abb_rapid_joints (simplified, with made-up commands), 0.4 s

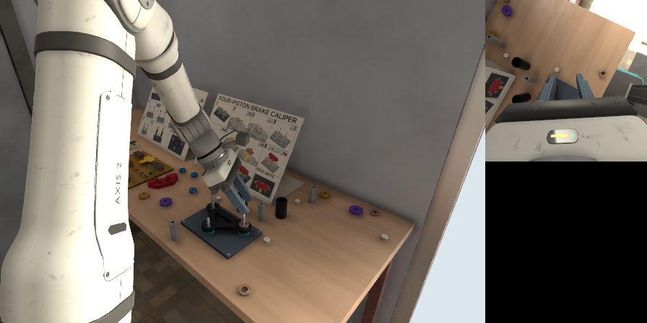R joints -33 24 115 -41 53 -55, 504 153 147, 24 -46 -85, -89 -45 0, 40. Torso joints 519. Base. Camera 46 -217 571, 68 56 -47, 63 -78 -1
MoveAbsJ [-33.2,23.6,115.1,-40.6,52.7,-55.2], v10, fine, tool0;
g_MoveTo 39.9;
Set_torso [519.4];
Set_base [0.0,0.0,0.0];

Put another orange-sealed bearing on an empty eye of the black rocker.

MoveAbsJ [-29.8,24.4,129.4,-42.5,41.3,-40.6], v300, fine, tool0;
Set_base [0.1,0.0,0.0];
